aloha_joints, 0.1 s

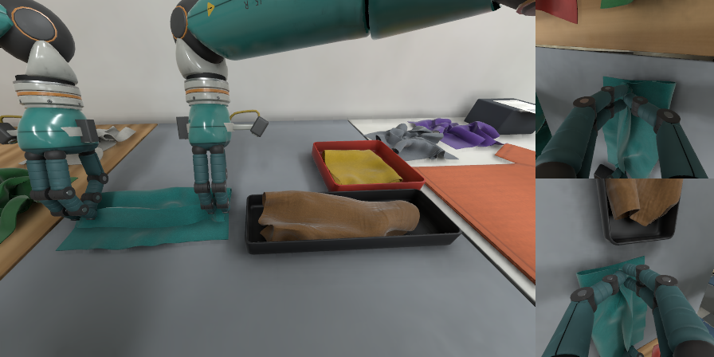R joints 86 4 -74 45 -84 94 54, 414 80 29, -40 -3 -92, -92 -5 40, 0, tips 0 -7 146, 12 5 147, -12 5 147. L joints 79 62 -89 88 -74 82 41, 400 286 29, -39 -2 -92, 92 6 -39, 0, tips 0 7 146, 12 -4 147, -12 -5 147. Torso joints 482. Base. Head 0 38. Camera 195 0 249, 79 0 -62, 0 -100 0
[1.374, 1.088, -1.550, 1.531, -1.292, 1.435, 0.720, 0.00, 0.000, 0.007, 0.146, 0.012, -0.004, 0.147, -0.012, -0.005, 0.147, 1.496, 0.071, -1.297, 0.787, -1.461, 1.639, 0.934, 0.00, 0.000, -0.007, 0.146, 0.012, 0.005, 0.147, -0.012, 0.005, 0.147, 0.482, 0.000, 0.000, 0.000, 0.001, 0.663]

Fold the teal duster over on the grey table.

[1.369, 1.144, -1.551, 1.647, -1.376, 1.339, 0.791, 0.00, 0.000, -0.010, 0.137, 0.012, 0.009, 0.140, -0.012, 0.009, 0.140, 1.484, 0.145, -1.322, 0.983, -1.523, 1.554, 1.059, 0.00, 0.000, 0.011, 0.137, 0.012, -0.006, 0.142, -0.012, -0.008, 0.140, 0.481, 0.000, 0.000, 0.000, 0.001, 0.663]
